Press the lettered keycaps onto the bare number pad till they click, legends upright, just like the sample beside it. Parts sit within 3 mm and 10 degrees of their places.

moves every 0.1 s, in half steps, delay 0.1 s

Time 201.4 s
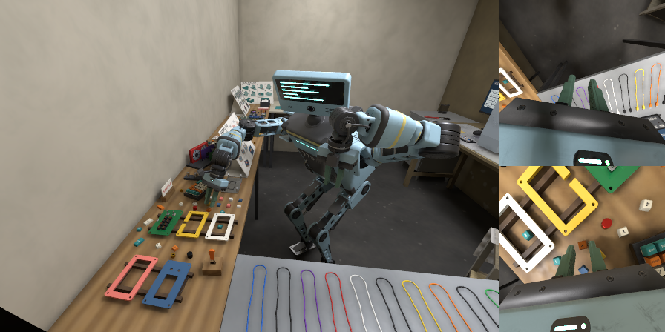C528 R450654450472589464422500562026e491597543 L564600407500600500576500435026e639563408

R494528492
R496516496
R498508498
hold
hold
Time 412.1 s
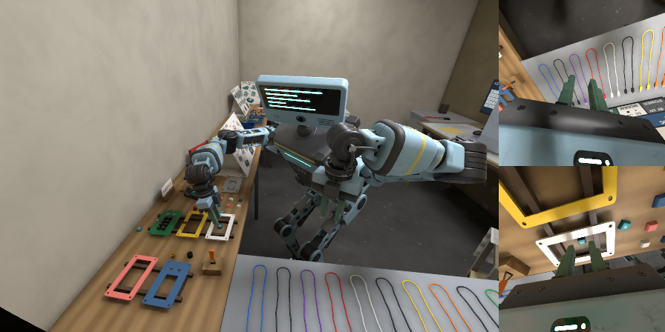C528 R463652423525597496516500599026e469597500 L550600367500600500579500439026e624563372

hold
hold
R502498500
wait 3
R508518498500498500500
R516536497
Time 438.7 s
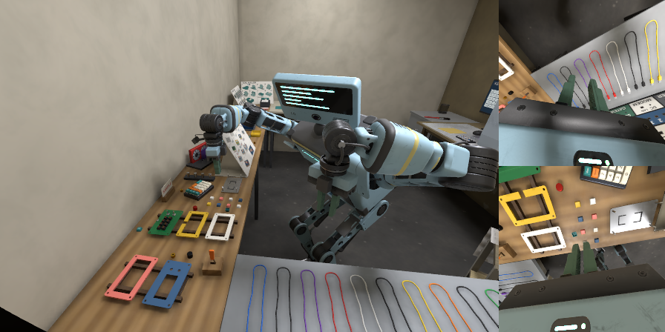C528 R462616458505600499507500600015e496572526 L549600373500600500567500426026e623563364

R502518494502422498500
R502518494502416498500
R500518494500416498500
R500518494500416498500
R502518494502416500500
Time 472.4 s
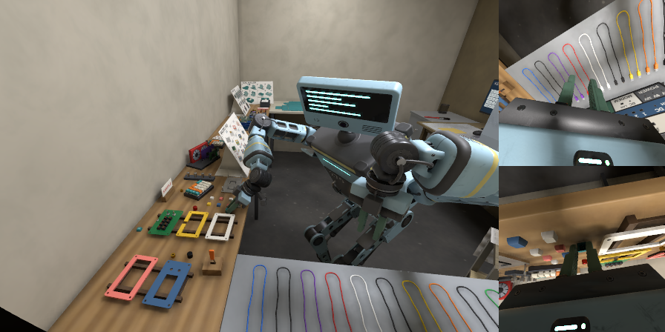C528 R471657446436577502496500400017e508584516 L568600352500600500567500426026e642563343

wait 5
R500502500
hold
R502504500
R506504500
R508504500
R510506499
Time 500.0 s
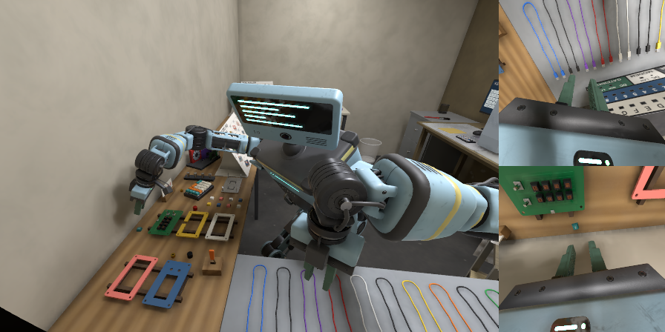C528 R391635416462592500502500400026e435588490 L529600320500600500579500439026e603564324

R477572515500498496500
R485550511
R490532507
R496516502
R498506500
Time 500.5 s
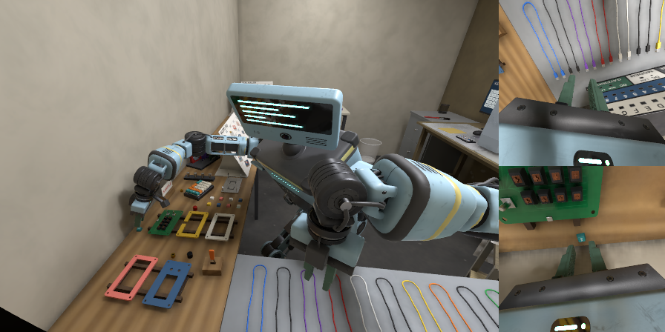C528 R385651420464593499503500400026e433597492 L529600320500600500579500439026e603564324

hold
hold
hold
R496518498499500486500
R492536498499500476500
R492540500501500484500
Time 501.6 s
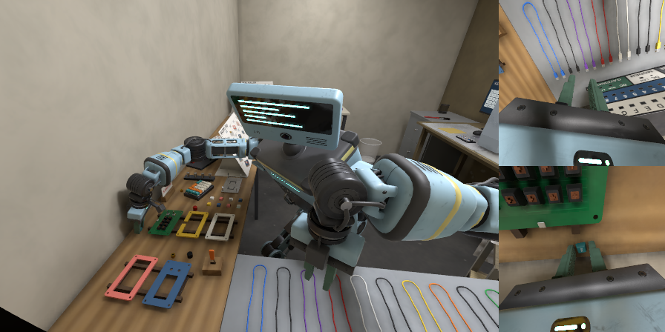C528 R384659419474597499503500400026e433602488 L529600320500600500579500439026e603564324

hold
R496502502499500512500
R492502502499500522500
R494502502499500516500
hold
hold
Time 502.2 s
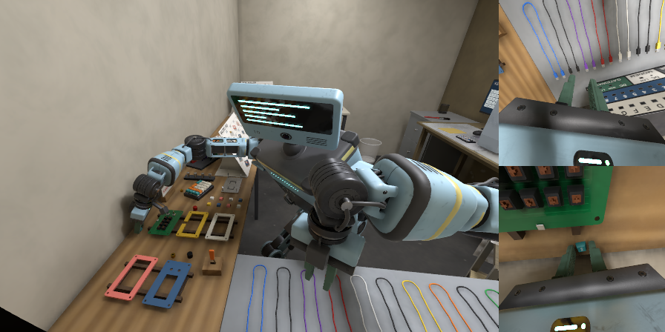C528 R383659419465593498504499400026e432601491 L529600320500600500579500439026e603564324

hold
R496502500500500500474
hold
hold
hold
R502496500
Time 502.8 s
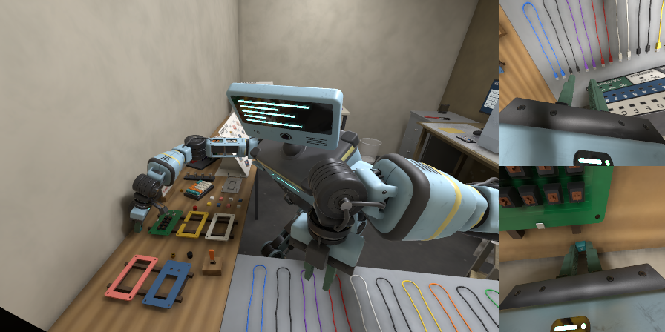C528 R383659420465593498503499400017e432601491 L529600320500600500579500439026e603564324

R504482500
R514462495502508500500
R529450484502520500500
R548450471500534500500
R566456458500552500500
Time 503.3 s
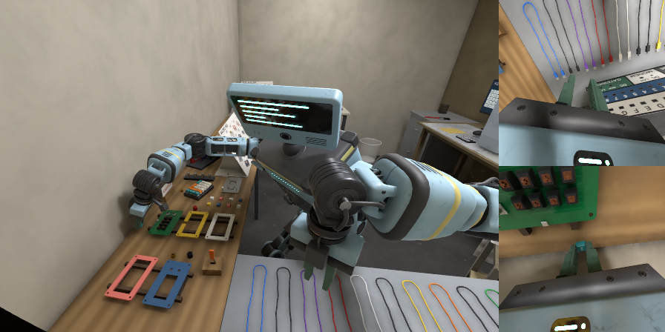C528 R386652418465593501496500400017e433598490 L529600320500600500579500439026e603564324

R575468450500564500500
R579478445502568502500
R581492445502570500500e533492408
R583504445500570500500e537498410
R571518454500560500500
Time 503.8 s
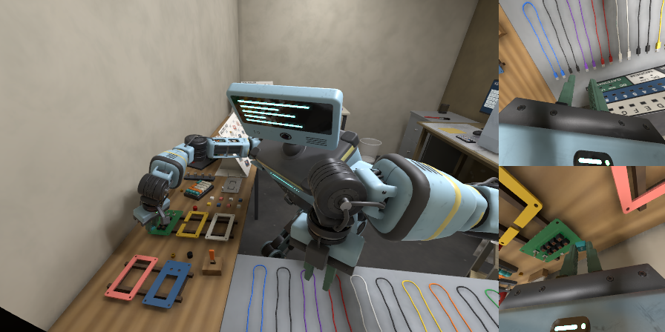C528 R407644405471593521442500419017e439593469 L529600320500600500579500439026e603563324

R550536469500542500500
R527538482498524500500
R510530493
R502520500500502500500
R500510502
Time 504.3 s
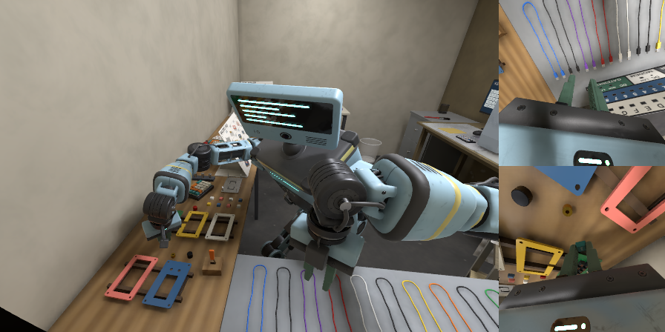C528 R419652397480594529417500444017e444598457 L528600320500600500579500439026e603563324

R500504500
hold
R500502500
hold
hold
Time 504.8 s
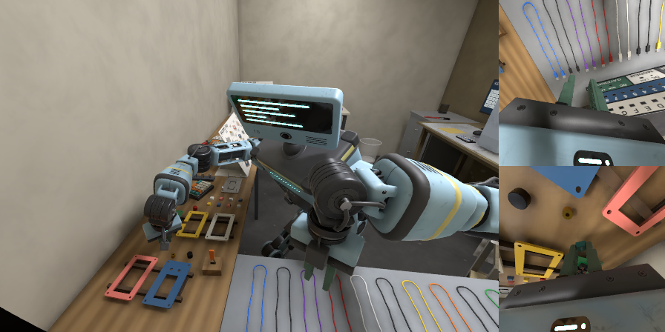C528 R419653397480593530417500444017e444598457 L529600320500600500579500439026e603563324

hold
R500514500
R500526500
R500526500
R500516500
R500508500
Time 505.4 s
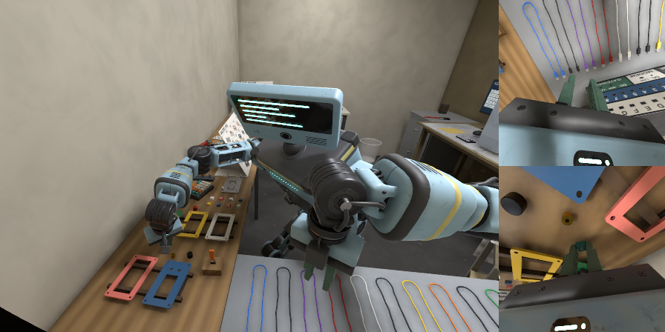C528 R419658397480593530417500444017e444601457 L529600320500600500579500439026e603563324

R500504500
hold
hold
hold
R500500500500500500510
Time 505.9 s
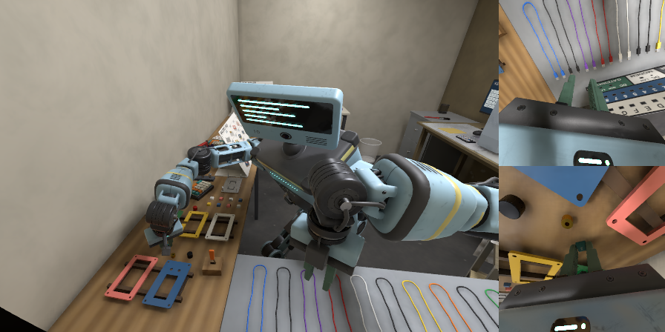C528 R419659397480593530417500444017e444601457 L529600320500600500579500439026e603563324

hold
hold
hold
R500494500
R500482500
R500476500500492500500
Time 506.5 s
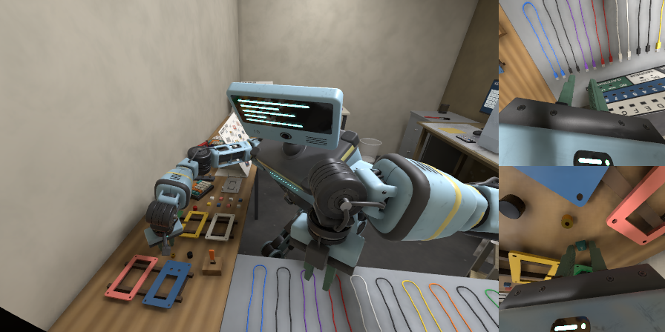C528 R419658397480593530417500444027e444601457 L529600320500600500579500439026e603563324

R500482500498476500500
R500488500498456498500
R500490500498438496500
R502492500498428496500
R502492500498424494500
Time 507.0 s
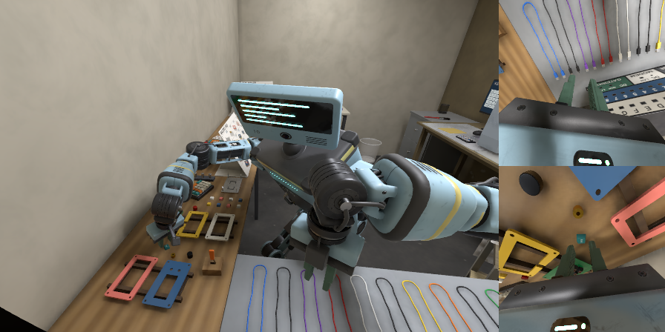C528 R419654397473594521439500421027e441597463 L529600320500600500579500439026e603563324

R502492500498424494500
R502494500498424494500
R504494500500424494500
R504494498502424494500
R502496498502432494500
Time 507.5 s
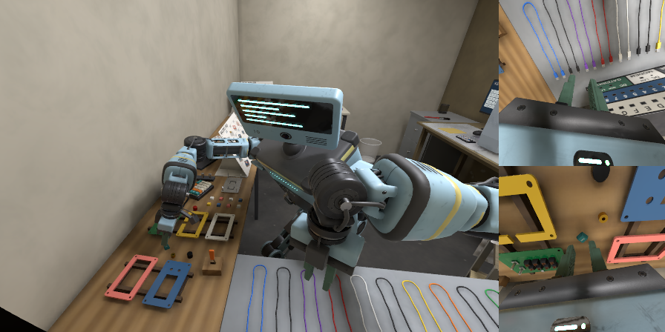C528 R419652397471596497508500400027e436596476 L529600320500600500579500439026e603563324

R502498500502444496500
R500500500500458498500
R500500500500472498500
R500502500502484498500
hold
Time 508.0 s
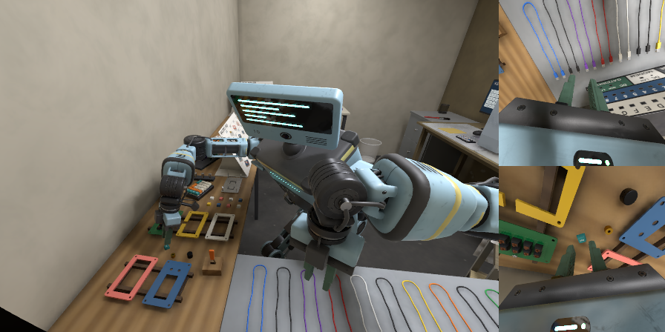C528 R420651397478596486554500416027e434597482 L529600320500600500579500439026e603563324

R500502500500498500500
hold
hold
hold
R498518498
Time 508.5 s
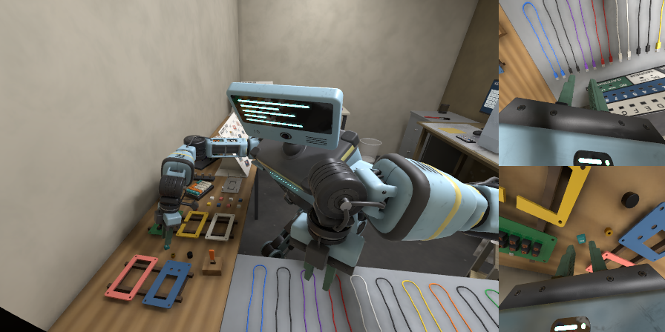C528 R420651397479597485556500417027e434598482 L529600320500600500579500439026e603563324

R496534496
R496536496
R496528496
R498518498
R500508500
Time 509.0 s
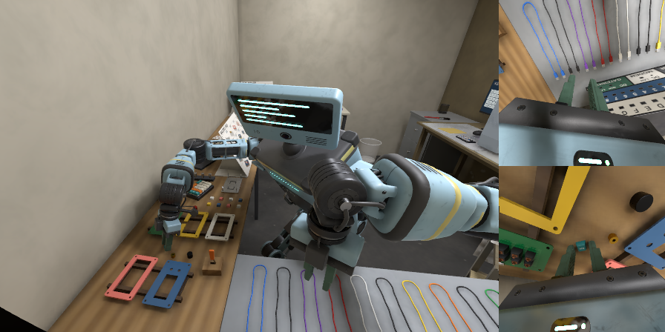C528 R419659396479597485556500417027e434601481 L529600320500600500579500439026e603563324

R500502500
hold
hold
R500502500500500500473
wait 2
R498502500
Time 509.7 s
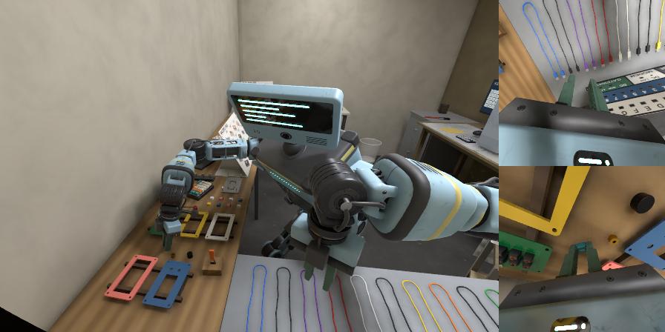C528 R419659396479597485556500417018e434602481 L529600320500600500579500439026e603563324

R500496502
R502482502
R504462500
R504448500500502502500e504464498
R504428496498504504500
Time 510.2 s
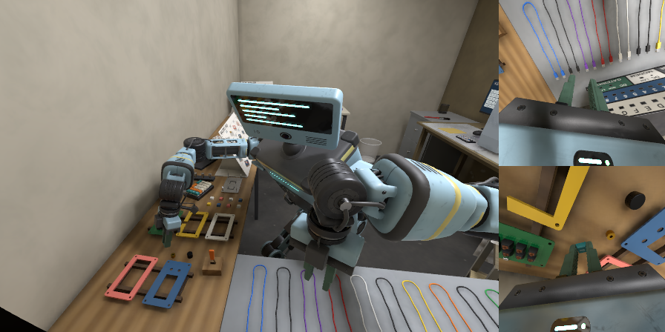C528 R419654396478597485556500417017e434600482 L529600320500600500579500439026e603563324

R504400492498506504500
R504384492498508504500
R504378492496510504500
R503380490496510506500
R503380490496508506500
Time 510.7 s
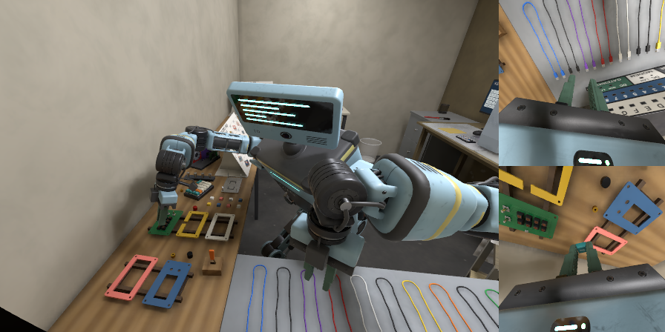C528 R420624394473595484550500413017e437586480 L529600320500600500579500439026e603563324

R503380490496508506500
R504380492498510506500
R504380492498510508500
R503378490496510508500
R503390490496508506500
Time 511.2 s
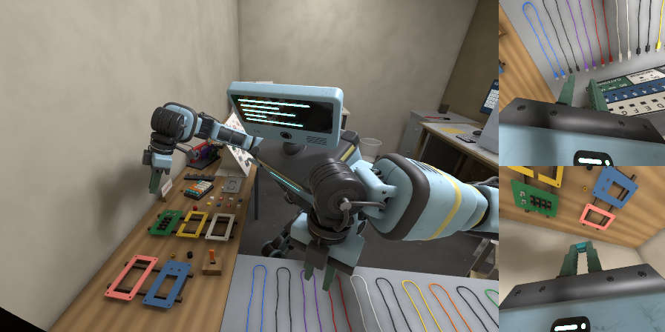C528 R422591392466593484542500409017e445570473 L529600320500600500579500439026e603563324

R504410492498506506500
R502436494498506504500
R502460498
R500480498500502502500
R500494500500500502500
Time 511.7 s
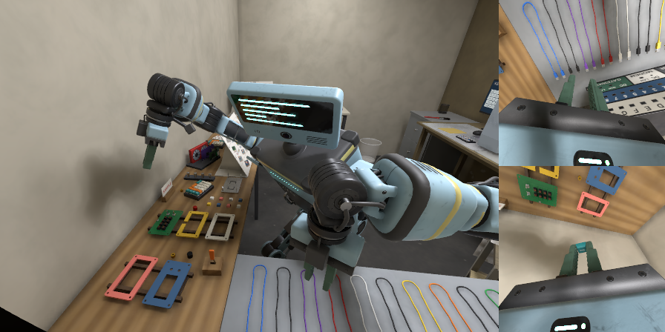C528 R423572390462591485538500407017e455559466 L529600320500600500579500439026e603563324

R500500500
hold
hold
B499499500
B497497499
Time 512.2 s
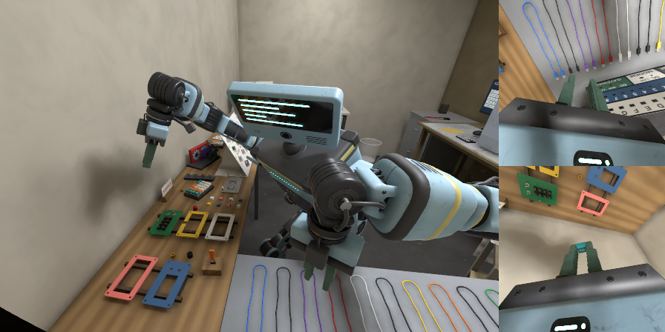C528 R423571390462591485538500407017e455559465 L529600320500600500579500439026e603563324

B494494498
B490490497
B487486497
B484483496
B481480495
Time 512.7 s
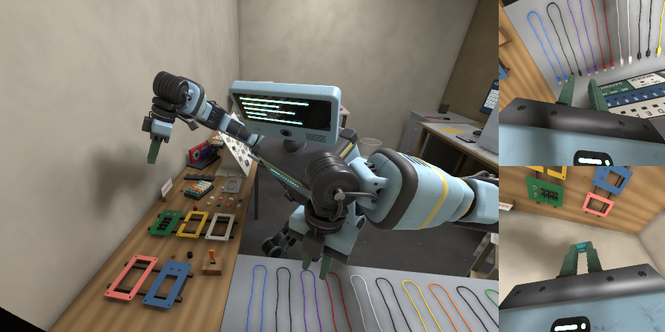C528 R424572399462591485537500407017e457559472 L529600327500600500578500438026e603563330

B478478493
B476475493
B474473493
B471470492
B469468491
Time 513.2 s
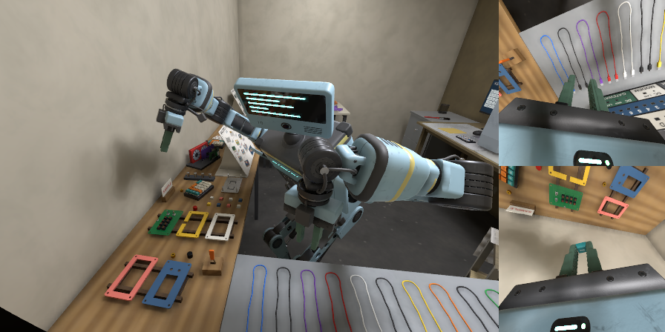C528 R426572421461591486535500406017e461559492 L529600347500600500577500436026e604563347

B468467491
B466465490
B465464490
B464463490
B463462490
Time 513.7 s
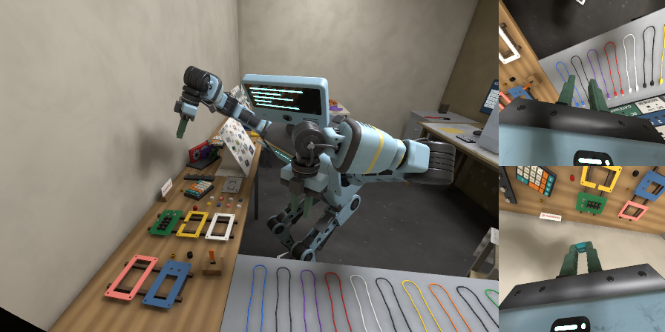C528 R430572453461591487531500405017e468559522 L531600375500600500574500433026e605563371

B463462490
B464463490
B464463489
B464463490
B465464490
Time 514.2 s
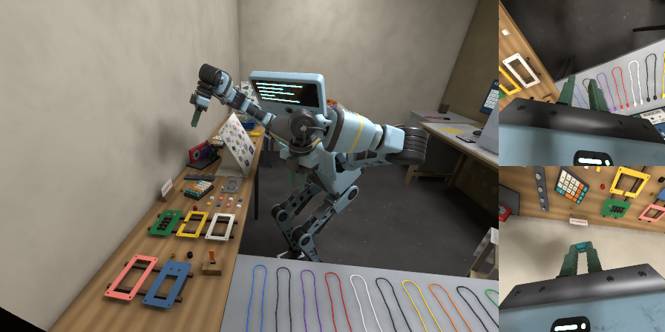C528 R437572487460591489527500404017e477559554 L534600405501600500572500430026e608563398

B466465490
B468467491
B470469492
B471470492
B473472492
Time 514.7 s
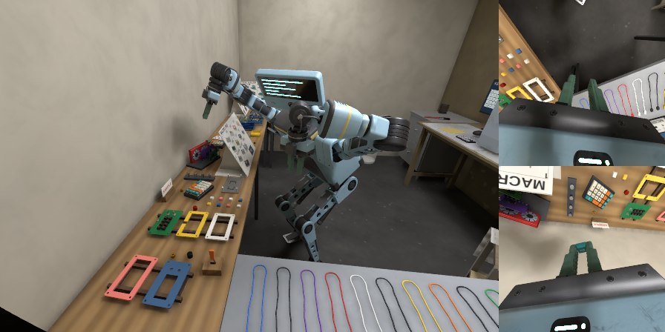C528 R443572517460591490524500403017e486559584 L538600432500600500569500428026e611563423

B476475493
B479478494
B482481495
B484484496
B487487497
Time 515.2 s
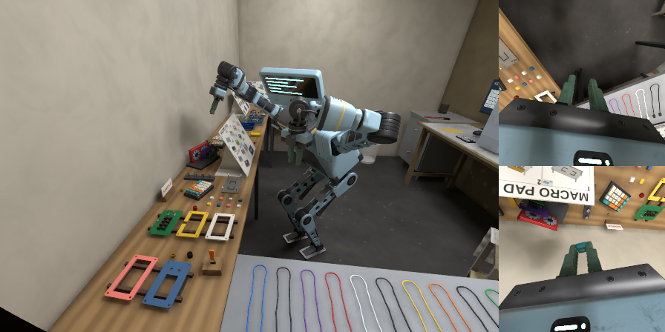C528 R448572537460591491522500402017e493559604 L541600450500600500567500426026e614563440

B491490497
B494494498
B497497499
R500500498
hold
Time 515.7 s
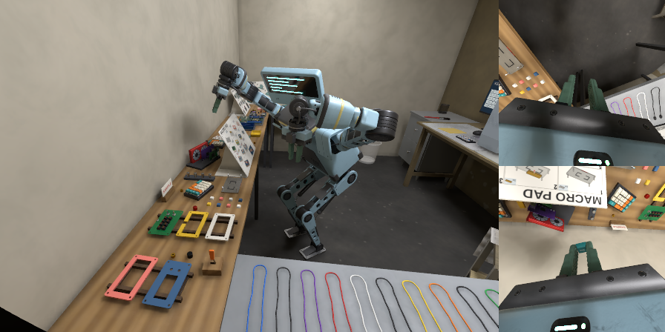C528 R450571543460591492521500402017e496559611 L542600455500600500567500426026e615563446

hold
hold
R491504525500502498500
R481508553500504496500
R471516584500508496500
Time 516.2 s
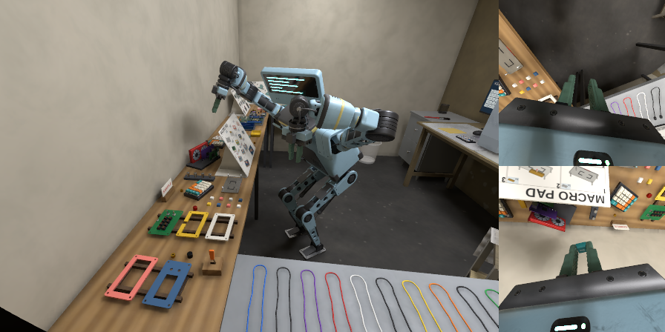C528 R449572547460591492520500402017e495559613 L542600455500600500567500426026e615563446

R468524602502510494500
R466530610502510494500
R468532610502510494500
R468536610502510494500
R468540610502510494500
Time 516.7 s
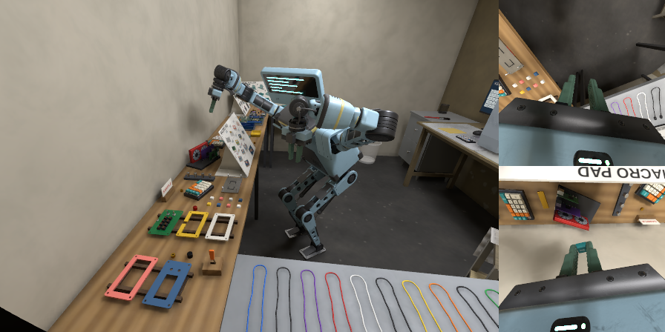C528 R440579575464593496511500401017e488565636 L542600455500600500567500426026e615563446

R470544608500510494500
R470548606500510494500
R470552602502510494500e508532574
R470556600502510494500
R471562596500510496500
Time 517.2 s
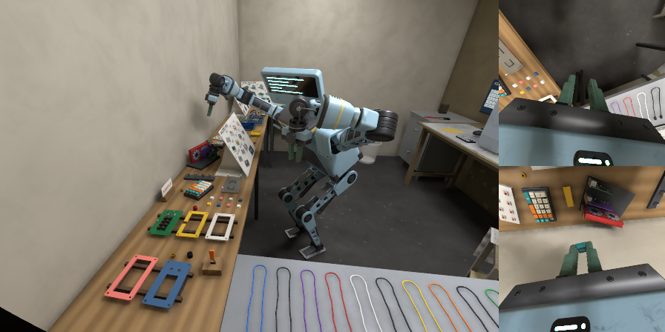C528 R431593605469595500501500400017e488575659 L542600455500600500567500426026e615563446

R471570594500512496500
R471578588502512496500
R472586578500512496500
R476594564500512498500
R477604549500512498500
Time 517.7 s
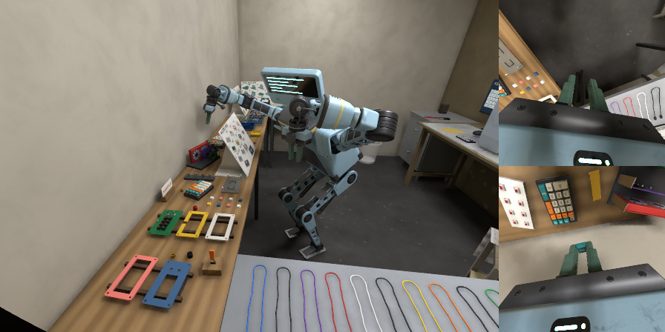C528 R423614628473596503490500401017e491587675 L542600455500600500567500426026e615563446

R482612531500510498500e507538524
R487612517500508498500e505534516
R494594506500504500500e503530510
R498572500e502526508
R500546498e500516504
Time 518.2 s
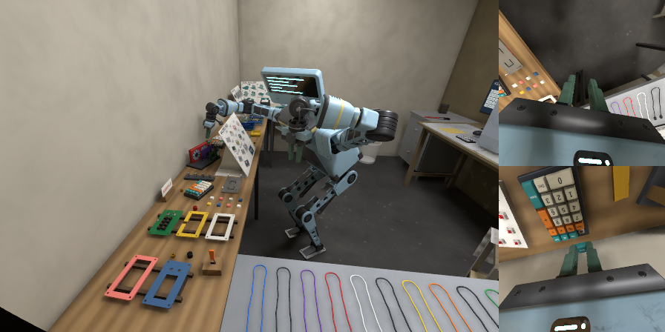C528 R419643634474597505483500402017e492597681 L541600455500600500567500426026e615563446

R500528500e502508504
R500512500
R500504500
R500504500
hold
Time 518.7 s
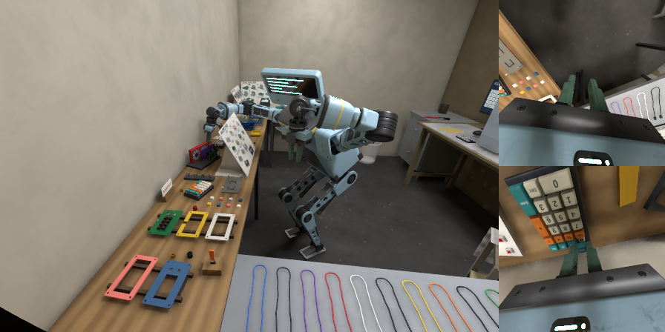C528 R419648634474597504483500401017e492600681 L542600455500600500567500426026e615564446

hold
hold
R500504500500502500500
R500510500
R500510500
R500506500
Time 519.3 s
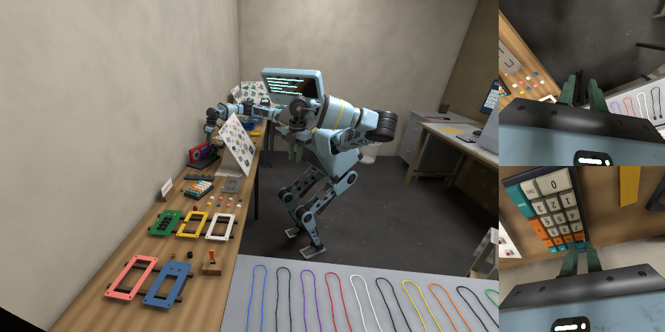C528 R419650634474597505482500402017e492600681 L542600455500600500567500426026e615564446

hold
R500502500
hold
hold
hold
R500500500500500500510
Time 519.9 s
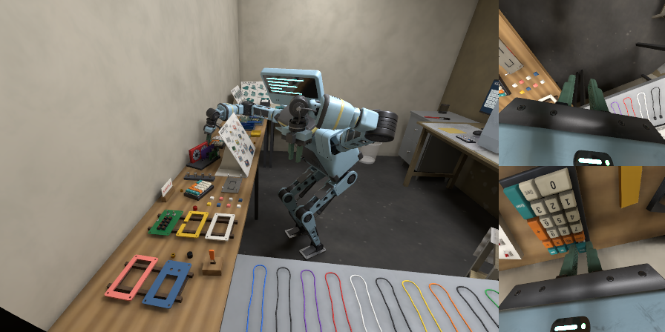C528 R419650634474597505482500402017e492600681 L542600455500600500567500426026e615564446

R500500500500500500505
hold
hold
R496496500
R488492503
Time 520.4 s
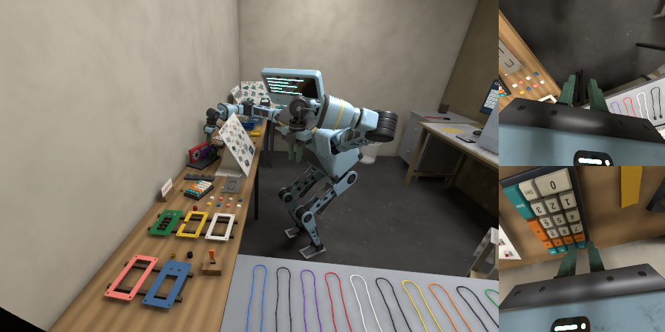C528 R419650634474597505482500402022e492600681 L542600455500600500567500426026e615564446

R488490503
hold
hold
hold
hold
hold
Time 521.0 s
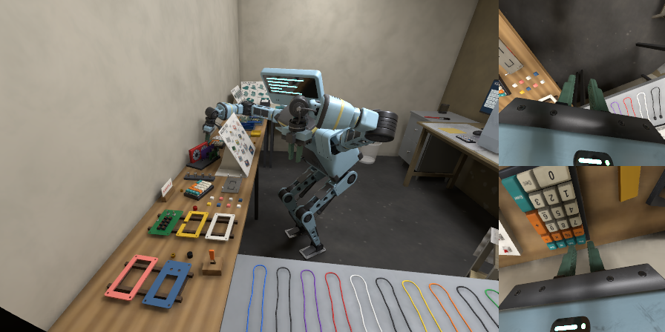C528 R417649635474597505482500402022e492600680 L542600455500600500567500426026e615564446

R498502498
hold
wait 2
R500500502500500500478
hold
R500500500
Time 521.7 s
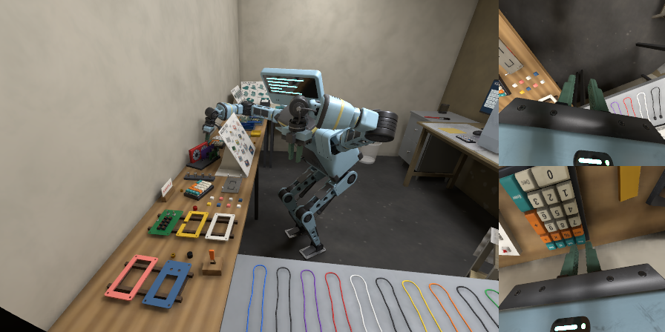C528 R417649635474597505482500402008e491600680 L542600455500600500567500426026e615564446

hold
R500506500
R502518500
R502522500
R500520500
